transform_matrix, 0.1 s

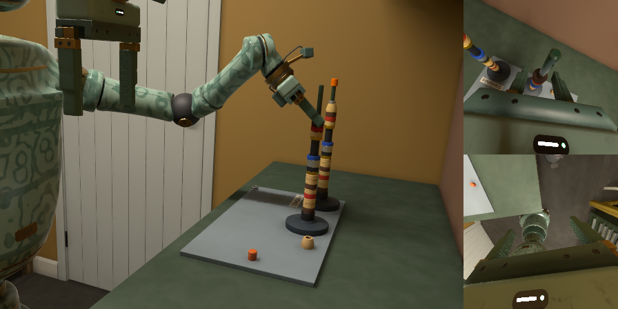R 462 -192 360, 0 0 -100, 0 -100 0, 110. L 690 345 286, 71 12 -70, 17 -99 1, 46. Base. Camera 764 -660 428, -26 94 -24, 96 28 6
right matrix: 1.000 0.001 -0.001 0.462 0.001 -1.000 0.000 -0.192 -0.001 0.000 -1.000 0.360; gripper: 0.110
left matrix: 0.688 0.171 0.705 0.690 0.123 -0.985 0.119 0.345 0.715 0.005 -0.699 0.286; gripper: 0.046
base: 0.000 0.000 0.000

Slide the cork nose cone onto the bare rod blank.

right matrix: 1.000 0.000 -0.001 0.462 0.000 -1.000 0.000 -0.192 -0.001 0.000 -1.000 0.360
left matrix: 0.687 0.180 0.704 0.669 0.129 -0.984 0.125 0.338 0.715 0.005 -0.699 0.277
